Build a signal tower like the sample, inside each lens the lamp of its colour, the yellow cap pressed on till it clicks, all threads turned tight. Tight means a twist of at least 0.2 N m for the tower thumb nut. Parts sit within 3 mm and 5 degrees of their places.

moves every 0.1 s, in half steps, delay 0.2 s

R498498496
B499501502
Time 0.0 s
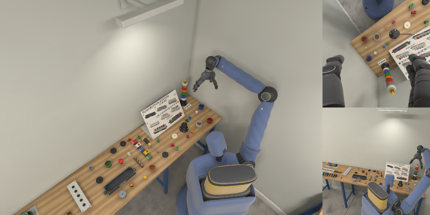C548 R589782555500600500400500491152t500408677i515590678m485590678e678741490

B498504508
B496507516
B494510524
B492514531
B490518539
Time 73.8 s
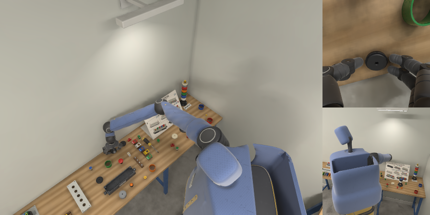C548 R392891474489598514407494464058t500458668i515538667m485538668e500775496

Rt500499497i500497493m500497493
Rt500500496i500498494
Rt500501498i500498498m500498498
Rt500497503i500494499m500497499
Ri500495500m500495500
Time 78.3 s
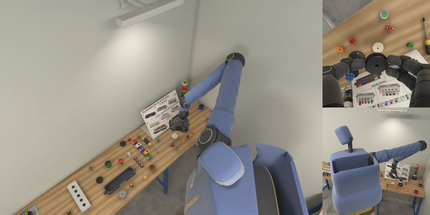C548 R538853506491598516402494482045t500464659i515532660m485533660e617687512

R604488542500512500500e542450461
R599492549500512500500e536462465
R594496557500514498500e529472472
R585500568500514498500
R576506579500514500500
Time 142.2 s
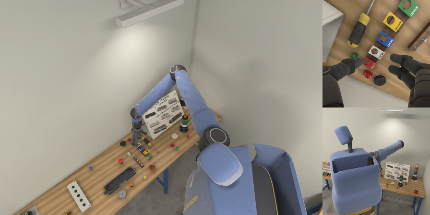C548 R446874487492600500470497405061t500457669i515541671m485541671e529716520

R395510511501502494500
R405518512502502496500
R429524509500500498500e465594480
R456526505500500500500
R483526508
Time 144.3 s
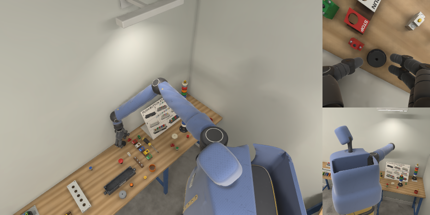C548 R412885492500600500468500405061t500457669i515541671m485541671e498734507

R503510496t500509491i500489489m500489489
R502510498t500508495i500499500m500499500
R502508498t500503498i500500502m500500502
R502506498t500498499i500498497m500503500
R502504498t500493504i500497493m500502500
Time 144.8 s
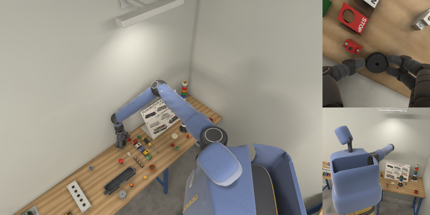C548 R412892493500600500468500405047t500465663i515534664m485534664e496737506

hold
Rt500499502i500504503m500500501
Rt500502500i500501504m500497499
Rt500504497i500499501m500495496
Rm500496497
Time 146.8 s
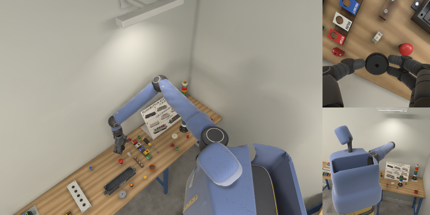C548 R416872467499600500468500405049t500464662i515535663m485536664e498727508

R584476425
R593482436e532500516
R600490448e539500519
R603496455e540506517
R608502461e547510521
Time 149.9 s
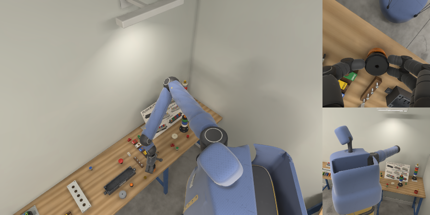C548 R480884433500600500468500405048t500464660i515534661m485535662e517738516

R502496498t500500501i500499500m500499500
Rt500499502i500502503m500502503
R502494498t500497505i500503505m500503505
R502498498501500508500t500496507i500504507m500504507
R502502496500500520500t500496507i500505507m500503506
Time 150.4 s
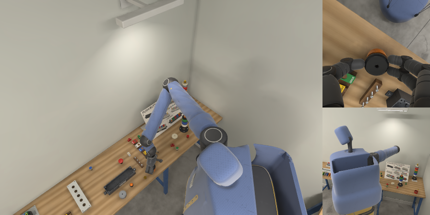C548 R480886433500600500468500405050t500463661i515534662m485536663e517739515

R504506498500502530500t500495505m500502504e594524525
R504506500500502534500t500498502e614530526
R504506500500502534500t500498500i500501501m500501500
R504504498500502534500t500500499
R502502500501502528500
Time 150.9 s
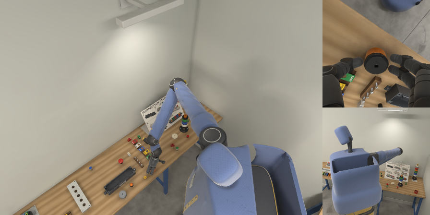C548 R479888432482598500468494406062t500457670i515541670m485541671e532744519

R500498502500502516500
hold
hold
R502498498t500504494i500495492m500495492
Rt500505492
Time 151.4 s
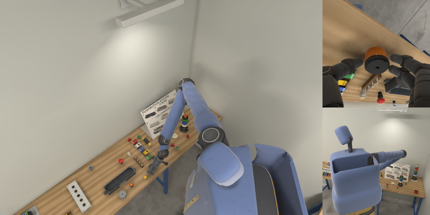C548 R479889433464593501468489406062t500457669i515541671m485542670e545746522

Ri500496492m500495492
Rt500502496i500496495m500495495
Ri500495497m500495497
Rt500499503m500500499
Rt500499505i500501500m500501500
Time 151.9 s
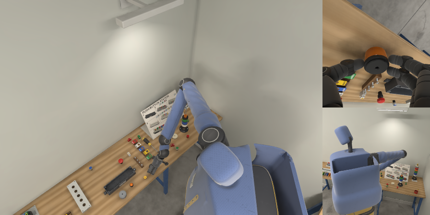C548 R479889433464593501468488406051t500462661i515535662m485535661e546746522

Rt500502504i500499500m500499500
Rt500506501m500497499
Rt500505500i500497499m500496499
Rt500505498i500494498m500494499
Rt500505496
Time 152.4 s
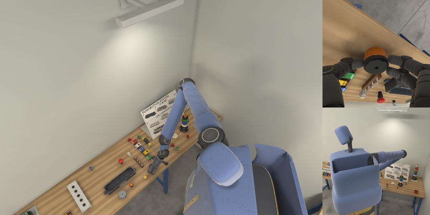C548 R479889433464593501468488406050t500462665i515534661m485534660e546746522

Rt500505494i500494498
Rt500506495
hold
hold
R504478502
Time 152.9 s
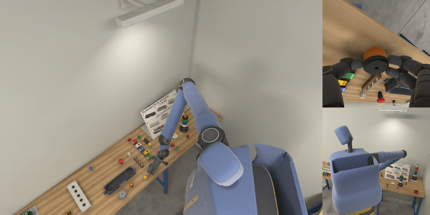C548 R479889433464593501468488406048t500462662i515532660m485532660e546746522

R509458509
R521436526
R533422542
R541416553
R543416559
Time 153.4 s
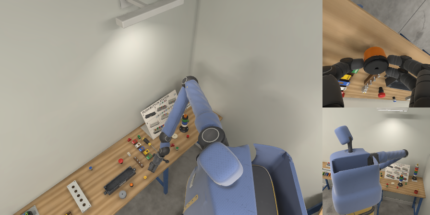C548 R481881436464593501468488406048t500462662i515532660m485532660e554741523

R546420563
R546422565502498500500t500505499m500495498
R548424567e656454471
R548424567
R548424567
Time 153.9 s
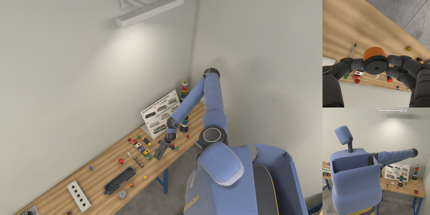C548 R493859452464593500468488406048t500462662i515532660m485532660e591725523

R550424566500498498500
R548426567
R549426569e621474437
R549424569e609476436
R548424567e595478438
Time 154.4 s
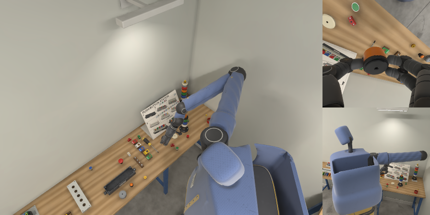C548 R505841469464593500470488405048t500462663i515532660m485532660e628715511

R548426567502498500500e583476440
R549426569e573476441
R549426569500498500500e564480444
R548428567e558480447
R549430569500498500500e549478452
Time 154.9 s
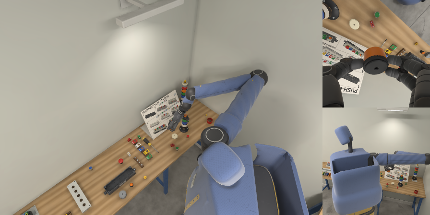C548 R518821488464593500471488405048t500462663i515532660m485532660e654709494

R551432568e539480457
R553434572502498498500e532478464
R553438574e526478469
R556450578502498500500e521480471
R560466579500496500500e519482476
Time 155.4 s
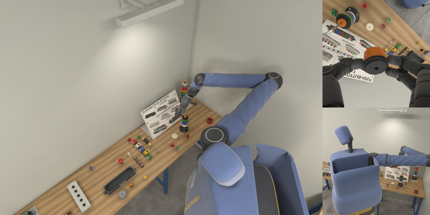C548 R534800509464593499473488405048t500462663i515532660m485532660e668703480

R558492576500496500500e508488487
R550518564502496498500e502496498
R531532541
R514532518i500495498m500495498
R502520504
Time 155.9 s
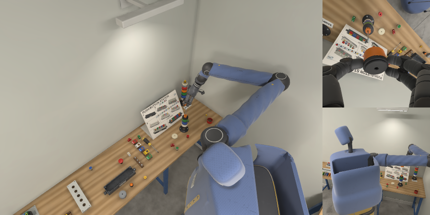C548 R549794528464593497476487404048t500462663i515532660m485532660e672699474

hold
hold
hold
hold
hold
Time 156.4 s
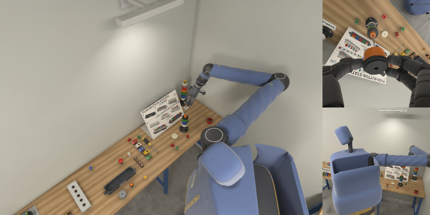C548 R552800532464593498476488404048t500461663i515532660m485531660e672699475

R496498498
R494498499
hold
hold
hold
R498514496498500502500
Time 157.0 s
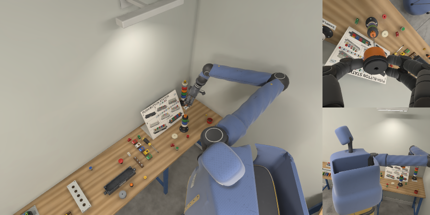C548 R552800533464593498476489404048t500461663i515532660m485531660e672699475

R496532497
R496550497497500504500e495530511
R495560495495500505500e494536513
R495554495497500504500
R498540496498500502500
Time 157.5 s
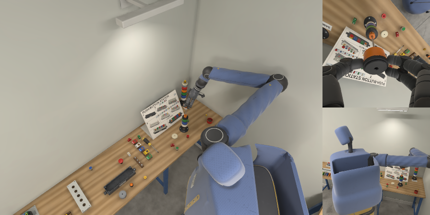C548 R551809532462592495476485404048t500461663i515532660m485531659e672702476

R500526496
R500518496
R498520498
R498528498
R496544498e490524515
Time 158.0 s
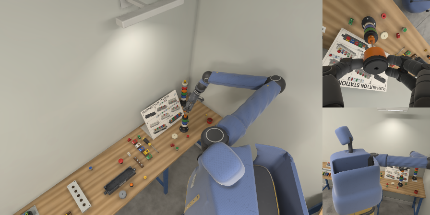C548 R551818532460592494477484404048t500461663i515532660m485531659e671707477

R498558500e486530518
R498566500e488530518
R498566498
R498556498
R498544498
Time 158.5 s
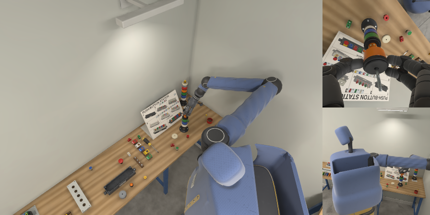C548 R551832532460592494477483404048t500461663i515532659m485531659e669712480

R498530498
R498516498
R498506498
hold
hold
